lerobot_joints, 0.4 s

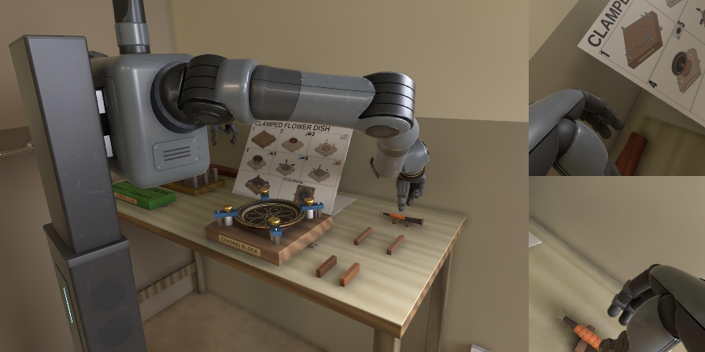R joints 62 67 -90 86 59 -18 45, 687 -281 67, 7 11 -99, 97 24 10, 27, tips 17 25 124, 25 68 125, 6 69 125, -13 40 67. L joints 37 104 -52 112 96 -34 -1, 546 437 190, 1 6 -100, -93 37 2, 61, tips 16 -8 124, 27 -86 125, 6 -86 125, -13 -41 67. Torso joints 683. Base. Camera -254 -750 469, 62 73 -29, 75 -66 -4
{"right_j1.pos": 62.3, "right_j2.pos": 66.5, "right_j3.pos": -89.5, "right_j4.pos": 86.0, "right_j5.pos": 59.4, "right_j6.pos": -18.3, "right_j7.pos": 44.5, "right_grip.pos": 28, "right_thumb_x.pos": 17.0, "right_thumb_y.pos": 25.0, "right_thumb_z.pos": 123.7, "right_index_x.pos": 25.5, "right_index_y.pos": 68.3, "right_index_z.pos": 124.5, "right_middle_x.pos": 5.6, "right_middle_y.pos": 68.6, "right_middle_z.pos": 124.9, "right_ring_x.pos": -13.1, "right_ring_y.pos": 40.2, "right_ring_z.pos": 67.0, "left_j1.pos": 36.8, "left_j2.pos": 104.3, "left_j3.pos": -52.4, "left_j4.pos": 111.6, "left_j5.pos": 95.6, "left_j6.pos": -33.8, "left_j7.pos": -1.3, "left_grip.pos": 64, "left_thumb_x.pos": 16.5, "left_thumb_y.pos": -7.9, "left_thumb_z.pos": 123.9, "left_index_x.pos": 27.1, "left_index_y.pos": -85.7, "left_index_z.pos": 124.7, "left_middle_x.pos": 5.6, "left_middle_y.pos": -85.9, "left_middle_z.pos": 124.9, "left_ring_x.pos": -13.1, "left_ring_y.pos": -40.6, "left_ring_z.pos": 66.7, "t1.pos": 682.7, "forward.pos": 0.0, "left.pos": 0.0, "turn_left.pos": 0.0}

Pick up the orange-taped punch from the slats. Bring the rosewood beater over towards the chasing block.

{"right_j1.pos": 62.4, "right_j2.pos": 66.5, "right_j3.pos": -89.6, "right_j4.pos": 85.9, "right_j5.pos": 59.6, "right_j6.pos": -18.2, "right_j7.pos": 44.4, "right_grip.pos": 28, "right_thumb_x.pos": 17.0, "right_thumb_y.pos": 25.3, "right_thumb_z.pos": 124.0, "right_index_x.pos": 25.5, "right_index_y.pos": 68.5, "right_index_z.pos": 125.2, "right_middle_x.pos": 5.6, "right_middle_y.pos": 68.8, "right_middle_z.pos": 124.9, "right_ring_x.pos": -13.1, "right_ring_y.pos": 40.2, "right_ring_z.pos": 67.1, "left_j1.pos": 39.0, "left_j2.pos": 92.9, "left_j3.pos": -53.9, "left_j4.pos": 96.2, "left_j5.pos": 73.4, "left_j6.pos": -39.8, "left_j7.pos": 26.8, "left_grip.pos": 64, "left_thumb_x.pos": 16.6, "left_thumb_y.pos": -7.7, "left_thumb_z.pos": 123.8, "left_index_x.pos": 27.3, "left_index_y.pos": -85.8, "left_index_z.pos": 124.7, "left_middle_x.pos": 5.6, "left_middle_y.pos": -86.1, "left_middle_z.pos": 124.9, "left_ring_x.pos": -13.4, "left_ring_y.pos": -40.5, "left_ring_z.pos": 66.8, "t1.pos": 682.7, "forward.pos": 0.0, "left.pos": 0.0, "turn_left.pos": 0.0}
